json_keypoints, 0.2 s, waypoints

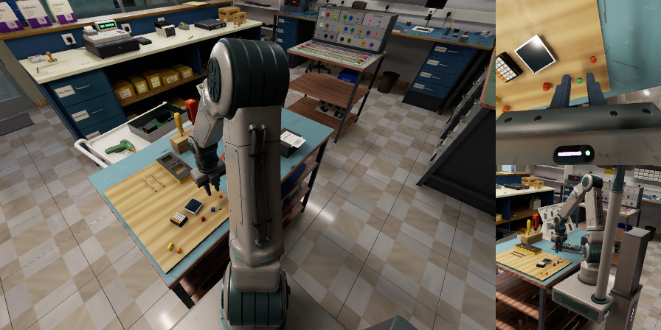R 422 -151 92, 0 -1 -100, -12 -99 1, 23. Base. Camera -18 94 704, 51 -49 -70, -69 -72 0
{"arm": {"points": [422.4, -149.8, 211.6, 424.7, -129.7, 91.4, 419.4, -172.8, 91.9]}, "base": [0.0, 0.0, 0.000]}

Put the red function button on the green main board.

{"arm": {"points": [409.0, -104.8, 205.6, 413.3, -85.0, 85.3, 403.8, -127.4, 85.9]}, "base": [0.1, 0.0, 0.000]}
